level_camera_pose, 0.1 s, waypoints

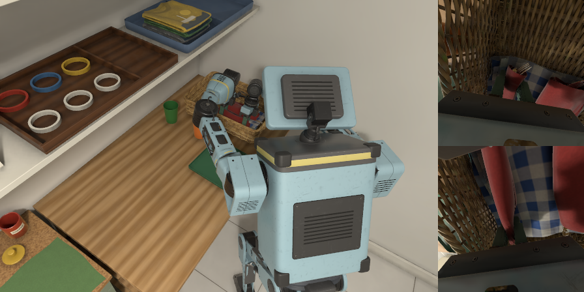R 200 1025 1072, -13 97 -22, 51 25 82, 13. L 89 1026 1146, -13 97 -21, 51 24 83, 23. Base. Camera 1867, 5 74 67, 100 -7 0
R550756518487597478551525582013 L522757536487597479551524583023 B500500500

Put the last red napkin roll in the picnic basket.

R550757518487597478551525583012 L522757537487597479550524583022
